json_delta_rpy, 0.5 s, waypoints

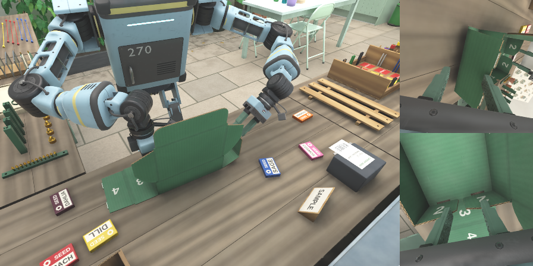R 528 -143 80, 8 0 -100, 99 6 8, 48. L 498 197 82, 5 -74 -67, 5 -67 74, 55. Base. Camera 1037 -188 634, -69 29 -66, 39 92 0

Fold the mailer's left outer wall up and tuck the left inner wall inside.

{"right": {"position": {"x": 0.0, "y": -1.6, "z": -12.8}, "rotation": {"roll": -0.1, "pitch": 1.0, "yaw": 0.0}, "grip": 0.45}, "left": {"position": {"x": 4.4, "y": -64.4, "z": -2.4}, "rotation": {"roll": 2.5, "pitch": 0.4, "yaw": -0.3}, "grip": 0.73}, "base": {"forward": 0.0, "left": 0.1, "turn_left": 0.0}}
